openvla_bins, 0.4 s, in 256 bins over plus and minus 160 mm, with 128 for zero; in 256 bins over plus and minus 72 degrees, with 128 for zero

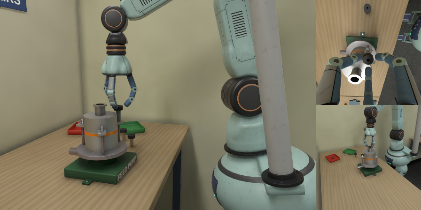R -127 -7 778, 0 98 20, 75 13 -64, 37, tips 0 -27 146, 23 14 146, -23 13 146. Base. Camera 356, 0 -98 -20

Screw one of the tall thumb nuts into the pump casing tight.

128 134 129 128 78 117 50 128 132 128 124 126 128 132 126 128 128 128 128
